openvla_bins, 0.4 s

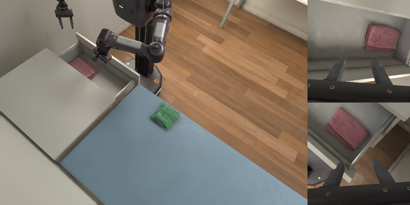R -642 -561 1471, -3 80 60, -99 7 -13, 62. L -355 -275 1331, -34 30 89, -75 -66 -6, 54. Base. Camera 1940, 9 -48 -87

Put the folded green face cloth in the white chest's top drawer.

130 129 126 128 128 128 144 130 130 128 129 128 128 126 142 207 160
